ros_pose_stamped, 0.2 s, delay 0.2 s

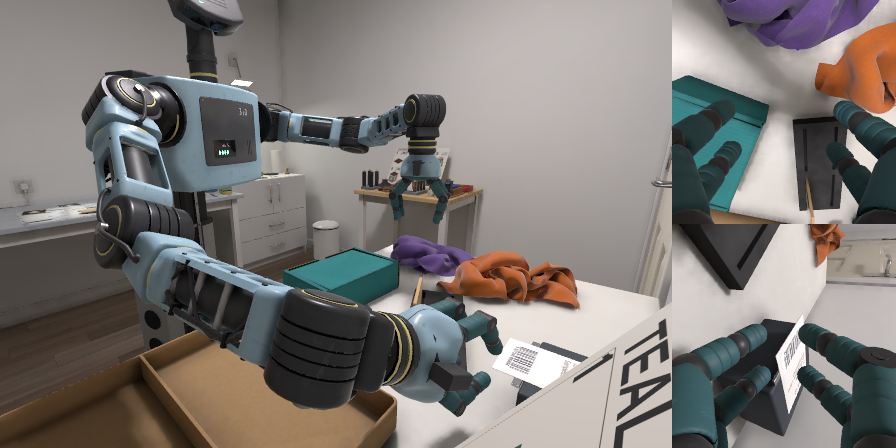R 652 -320 93, 55 72 -42, 26 33 91, 22, tips 19 -20 130, 19 18 131, -19 18 130, -19 -19 130. L 552 62 166, 0 0 -100, 99 -10 0, 70, tips 18 44 131, 19 -43 131, -19 -42 131, -19 43 131. Base. Camera 613 -671 331, -32 91 -25, 94 33 -1
right_pose: {position: {x: 0.6515, y: -0.3197, z: 0.0927}, orientation: {x: 0.271, y: 0.798, z: 0.509, w: 0.173}}
right_gripper: {position: 0.0219}
right_thumb: {thumb_x: 0.0187, thumb_y: -0.0198, thumb_z: 0.1303}
right_index: {index_x: 0.0186, index_y: 0.0183, index_z: 0.1307}
right_middle: {middle_x: -0.0186, middle_y: 0.0185, middle_z: 0.1302}
right_ring: {ring_x: -0.0186, ring_y: -0.0188, ring_z: 0.1303}
left_pose: {position: {x: 0.5520, y: 0.0618, z: 0.1657}, orientation: {x: -0.742, y: -0.670, z: 0.000, w: 0.002}}
left_gripper: {position: 0.0700}
left_thumb: {thumb_x: 0.0181, thumb_y: 0.0436, thumb_z: 0.1310}
left_index: {index_x: 0.0186, index_y: -0.0427, index_z: 0.1314}
left_middle: {middle_x: -0.0186, middle_y: -0.0424, middle_z: 0.1311}
left_ring: {ring_x: -0.0186, ring_y: 0.0427, ring_z: 0.1314}
base: {forward: 0.0000, left: 0.0000, turn_left: 0.000}

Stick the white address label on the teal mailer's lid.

right_pose: {position: {x: 0.6736, y: -0.2919, z: 0.0788}, orientation: {x: 0.273, y: 0.799, z: 0.507, w: 0.174}}
right_gripper: {position: 0.0183}
right_thumb: {thumb_x: 0.0187, thumb_y: -0.0186, thumb_z: 0.1313}
right_index: {index_x: 0.0186, index_y: 0.0189, index_z: 0.1313}
right_middle: {middle_x: -0.0186, middle_y: 0.0186, middle_z: 0.1312}
right_ring: {ring_x: -0.0186, ring_y: -0.0193, ring_z: 0.1314}
left_pose: {position: {x: 0.5519, y: 0.0617, z: 0.1657}, orientation: {x: -0.742, y: -0.670, z: 0.000, w: 0.001}}
left_gripper: {position: 0.0703}
left_thumb: {thumb_x: 0.0180, thumb_y: 0.0443, thumb_z: 0.1309}
left_index: {index_x: 0.0186, index_y: -0.0430, index_z: 0.1314}
left_middle: {middle_x: -0.0186, middle_y: -0.0428, middle_z: 0.1311}
left_ring: {ring_x: -0.0186, ring_y: 0.0430, ring_z: 0.1314}
base: {forward: -0.0001, left: 0.0002, turn_left: 0.000}
